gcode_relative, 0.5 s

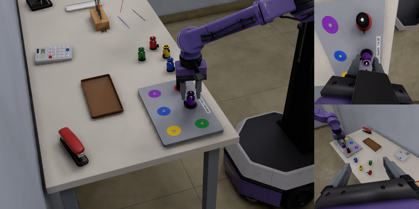R 510 -160 310, 58 59 -55, 78 -59 19, 94. L 581 267 59, 0 0 -100, -97 25 0, 38. Camera 982 1301 946, -20 -74 -64, -95 30 -5

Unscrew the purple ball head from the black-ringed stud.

T2 G91 G1 X0.0 Y-0.3 Z-0.6 A-0.2 B-0.4 C-59.8 S38.1
